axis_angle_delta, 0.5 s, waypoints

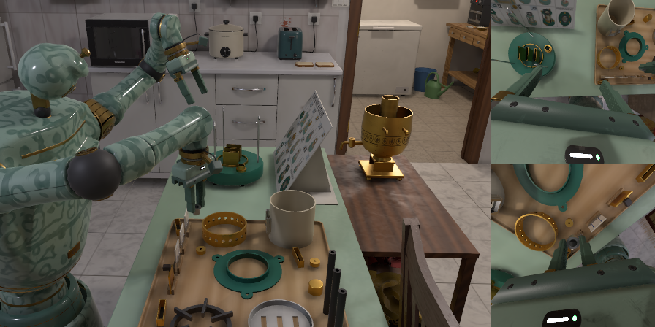R 512 23 158, -1 0 -100, -39 -92 0, 24. L 415 342 346, 42 0 -91, -1 -100 0, 110. Base. Camera 847 -900 705, -20 89 -41, 97 22 1

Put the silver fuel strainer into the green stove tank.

right position: 2.9 3.2 0.2; rotation: 0.04 -0.04 -1.00 10.7; gripper: 0.0
left position: 0.0 -0.1 0.1; rotation: -0.17 0.98 -0.07 0.5
